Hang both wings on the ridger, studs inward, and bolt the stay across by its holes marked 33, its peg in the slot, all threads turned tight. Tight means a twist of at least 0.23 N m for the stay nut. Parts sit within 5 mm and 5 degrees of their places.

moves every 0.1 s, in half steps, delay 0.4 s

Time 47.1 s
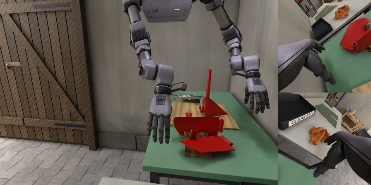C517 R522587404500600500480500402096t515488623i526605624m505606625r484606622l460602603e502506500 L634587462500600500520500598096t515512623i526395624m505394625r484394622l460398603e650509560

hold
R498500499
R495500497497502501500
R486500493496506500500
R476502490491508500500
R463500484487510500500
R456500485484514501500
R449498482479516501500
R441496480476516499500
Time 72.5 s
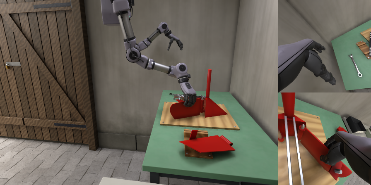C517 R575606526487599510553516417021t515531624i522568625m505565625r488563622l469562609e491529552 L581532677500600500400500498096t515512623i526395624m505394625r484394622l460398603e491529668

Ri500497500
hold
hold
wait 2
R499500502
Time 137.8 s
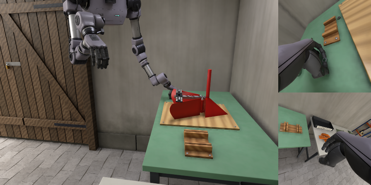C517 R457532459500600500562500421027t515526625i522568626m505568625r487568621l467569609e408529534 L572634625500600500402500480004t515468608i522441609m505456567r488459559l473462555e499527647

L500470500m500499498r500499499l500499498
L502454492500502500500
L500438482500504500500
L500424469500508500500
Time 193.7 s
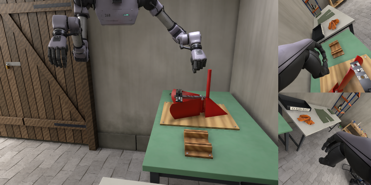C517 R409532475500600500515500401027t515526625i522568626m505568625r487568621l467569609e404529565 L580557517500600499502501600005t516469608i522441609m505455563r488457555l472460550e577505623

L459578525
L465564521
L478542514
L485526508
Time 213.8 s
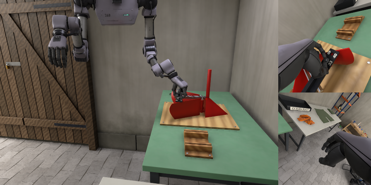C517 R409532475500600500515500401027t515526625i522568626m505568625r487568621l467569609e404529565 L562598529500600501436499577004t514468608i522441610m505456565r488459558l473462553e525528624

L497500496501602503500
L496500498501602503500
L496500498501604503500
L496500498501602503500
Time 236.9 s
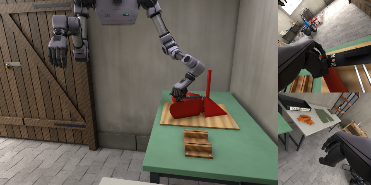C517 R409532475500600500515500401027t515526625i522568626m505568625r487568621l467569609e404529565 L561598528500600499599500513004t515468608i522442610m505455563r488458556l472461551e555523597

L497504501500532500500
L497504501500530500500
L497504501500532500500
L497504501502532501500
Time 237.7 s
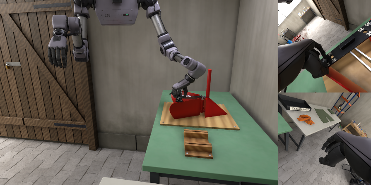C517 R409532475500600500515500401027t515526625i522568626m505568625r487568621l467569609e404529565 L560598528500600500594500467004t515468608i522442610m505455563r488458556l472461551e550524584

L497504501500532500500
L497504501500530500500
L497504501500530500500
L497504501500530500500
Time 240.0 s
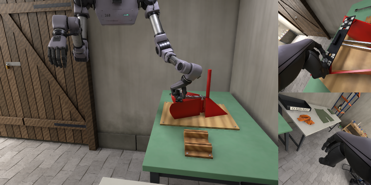C517 R408532475500600500515500401027t515526625i522568626m505568625r487568621l467569609e404529565 L560599528500600500578500437006t515470608i522441611m505455563r488458557l473461551e545523577

L506498501497392501500t500499499i500500499m500500506r500501506
L504498500497392501500t500497499m500500506r500501505l500500504
L504500502497392501500
L503500504497396501500m500500503
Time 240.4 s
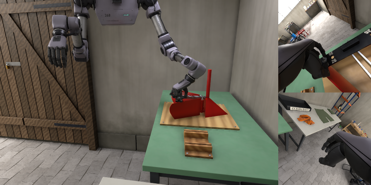C517 R408532475500600500515500401027t515526625i522568626m505568625r487568621l467569609e404529565 L561599528501600501600499505015t516475609i523434610m505456567r488459560l473462554e555523596

L501498503496416500500l500500501
L500498500496444500500
L501498498498470499500
hold
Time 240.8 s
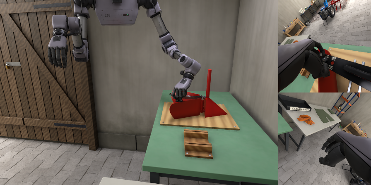C517 R408532475500600500515500401027t515526625i522568626m505568625r487568621l467569609e404529565 L562599528500600502565499576012t516473608i523434609m505456573r489460566l473462559e554522617

hold
hold
hold
hold
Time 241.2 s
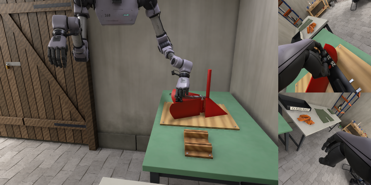C517 R408532475500600500515500401027t515526625i522568626m505568625r487568621l467569609e404529565 L562599528500600500535500594011t516472608i523435609m505456574r489460566l473462559e550523622

hold
L501500498
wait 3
L498500499t500497500i500503500
L496500498t500496500i500505500
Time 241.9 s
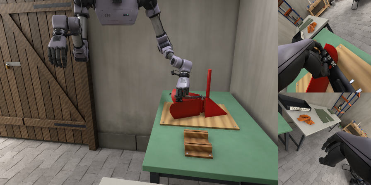C517 R408532475500600500515500401027t515526625i522568626m505568625r487568621l467569609e404529565 L562599528500600500535500594011t516472608i523435609m505456574r489460566l473462559e550523622

hold
Lt500497500i500505500
Lt500503500i500505500
Lt500502500i500501500
Lt501493497i500507496m500500498r500500499l500500499
Lt502484493i499514491m500500497r500500497l500500497
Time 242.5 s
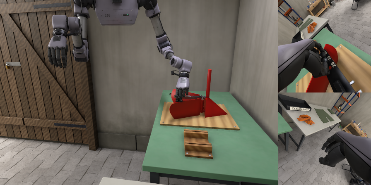C517 R408532475500600500515500401027t515526625i522568626m505568625r487568621l467569609e404529565 L561599528500600500535500594006t516469608i522439609m505456574r489460566l473462559e549523622

Lt501487495i499512493m500500497
Li499513493m500500497r500500497l500500498
Lm500500497r500500497l500500498
Lt502487495i499514492m500500497l500500498
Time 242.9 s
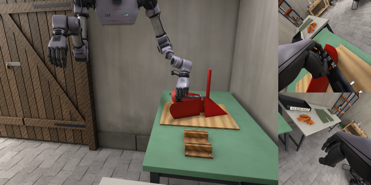C517 R408532475500600500515500401027t515526625i522568626m505568625r487568621l467569609e404529565 L561599528500600500535500594005t516469608i522441609m505456574r489460565l473462559e549523622

Lt502485493i499516490m500500497r500500497l500500498
Lt503481491i499518488m500500497l500499498
L499502502500506500500t503479489i498520485m500500497r500499497l500499498
L500500500500512500500i498521485m500500497l500499498
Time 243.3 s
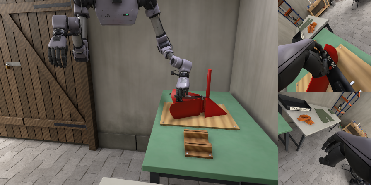C517 R408532475500600500515500401027t515526625i522568626m505568625r487568621l467569609e404529565 L561599528500600500535500594004t516468608i522442610m505456569r489460561l473462555e549523622

L500500500500520500500l500499498
L500500500500528500500m500499498r500499499
L500502500500530500500
L500502500500530500500
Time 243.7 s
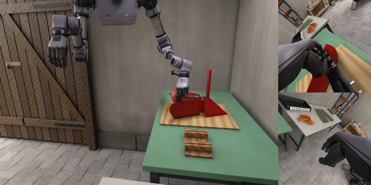C517 R408532475500600500515500401027t515526625i522568626m505568625r487568621l467569609e404529565 L561599528500600500537500593003t516468608i522441610m505456565r489460558l473461553e550523622

L500500500500530500500r500499499
L500502500500532500500
L500502500500532500500
L500502500500530500500
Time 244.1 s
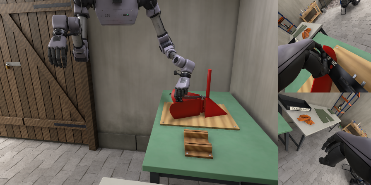C517 R408532475500600500515500401027t515526625i522568626m505568625r487568621l467569609e404529565 L561599528500600500553500585004t516468608i522442610m505455563r488458556l472460551e553522619

L500502500502530501500
L500502500502530501500
L500502500500530500500
L500502500500530500500
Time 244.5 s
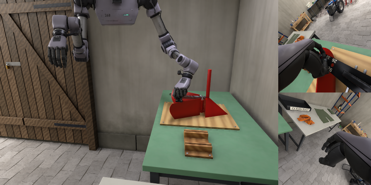C517 R408532475500600500515500401027t515526625i522568626m505568625r487568621l467569609e404529565 L561599527500600500574500568004t516468608i522442610m505455563r488457555l472460551e556522613

L498502499500530500500
L498502499500530500500
L498500499500532500500
L498500499500532500500
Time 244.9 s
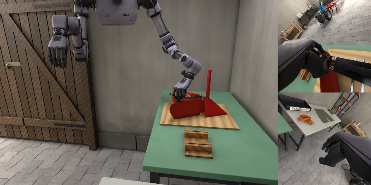C517 R408532475500600500515500401027t515526625i522568626m505568625r487568621l467569609e404529565 L561599527500600500586500552004t516468608i522442610m505455563r488457555l472460551e557522608

L498502499500530500500
L498502499502530501500
L498502499502530501500
L498502499500530500500
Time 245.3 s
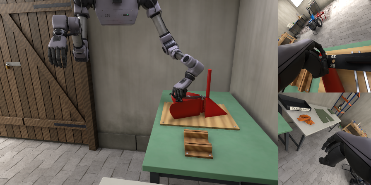C517 R408532475500600500515500401027t515526625i522568626m505568625r487568621l467569609e404529565 L561599527500600500595500530004t516468608i522442610m505455563r488457555l472460551e556523601

L498502499500530500500
L498500499500530500500
L498500499500530500500
L498502499501530498500
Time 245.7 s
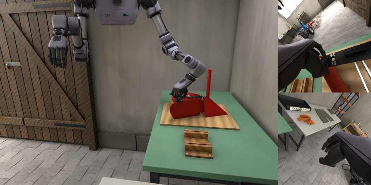C517 R408532475500600500515500401027t515526625i522568626m505568625r487568621l467569609e404529565 L561599527500600500600500505004t516468608i522442610m505455563r488457555l472460551e554523593

L498502499501530498500
L498502499500530500500
L498502499500530500500
L497502501500532500500
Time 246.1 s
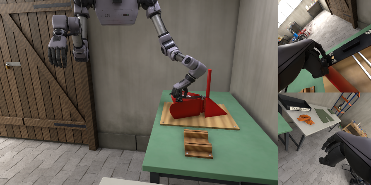C517 R408532475500600500515500401027t515526625i522568626m505568625r487568621l467569609e404529565 L561599528500600500599500485004t516468608i522442610m505455563r488457555l472460551e552523588

L497500501500530500500
L498500499500530500500
L496502498501530498500
L496502500501530498500
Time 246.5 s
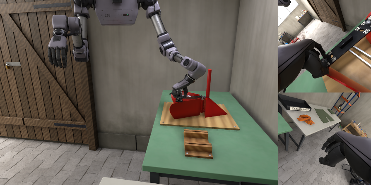C517 R408532475500600500515500401027t515526625i522568626m505568625r487568621l467569609e404529565 L560599528500600500592500460004t515468608i522442610m505455563r488457555l472460551e548523581

L496502500500530500500
L497502501500530500500
L496502500500526500500
L496500500500520500500
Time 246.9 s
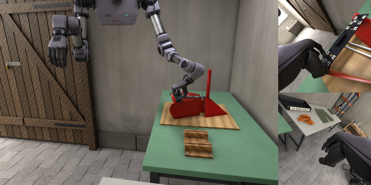C517 R409532475500600500515500401027t515526625i522568626m505568625r487568621l467569609e404529565 L560599528500600500582500442004t515468608i522442610m505455563r488457555l472460551e545523577

L496502498500512500500
L498502499500506500500
hold
hold
